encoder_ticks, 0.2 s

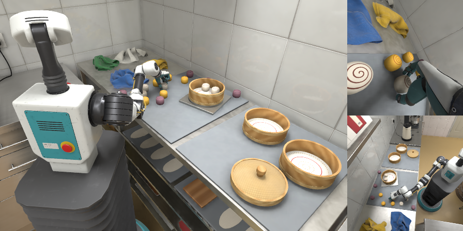R joints 53 -4 57 -25 -67 10, 708 -261 37, 9 -27 -96, 97 -18 14, 59, tips 15 10 125, 24 84 125, 6 84 126, -10 40 66, -21 39 59. Torso joints 378. Base. Camera -636 -420 759, 81 6 -58, 8 -100 1
2647,2001,2693,1761,1291,2164,59,15,10,125,24,84,125,6,84,126,-10,40,66,-21,39,59,378,0,0,2048

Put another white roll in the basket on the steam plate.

2645,2001,2693,1760,1293,2165,50,15,15,125,24,79,125,6,79,126,-10,41,65,-21,39,59,378,0,0,2048
